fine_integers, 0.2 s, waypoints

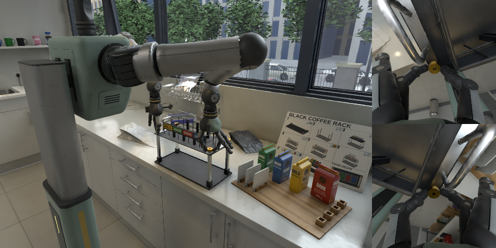R 405 -283 206, 0 0 -100, 53 -85 0, 22, tips 0 -21 145, 23 92 138, 0 19 146, -23 91 138. L 393 75 206, -1 -2 -100, -43 -90 2, 22, tips 0 22 144, 23 -91 138, 0 -18 146, -23 -89 140. Base. Camera -325 -874 661, 66 67 -34, 71 -71 -2
40480,-28251,20604,30197,8607,70,2230,0,-2088,14455,2303,9178,13783,0,1912,14624,-2303,9146,13836,39272,7455,20564,30450,-6961,-48,2226,0,2171,14440,2303,-9143,13828,0,-1824,14586,-2303,-8853,14036,0,0,0

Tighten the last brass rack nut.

40380,-28241,20619,28141,13975,67,360,0,-780,14048,2303,9116,13783,0,-17,13929,-2303,9545,13564,39344,7448,20594,31232,-750,-6,350,0,902,14037,2303,-9471,13638,0,26,13936,-2303,-9529,13516,3,-32,-9
